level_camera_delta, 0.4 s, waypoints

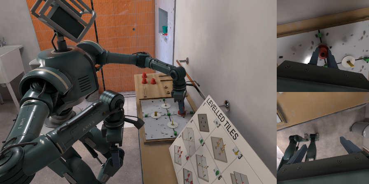R -98 507 519, -1 100 0, 1 0 -100, 110. L 206 581 888, 13 99 -6, -36 -1 -93, 25. Base. Camera 635, -2 46 89, 100 5 0

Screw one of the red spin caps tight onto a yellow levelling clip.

R500500500 L500500500501588499492 B500500500
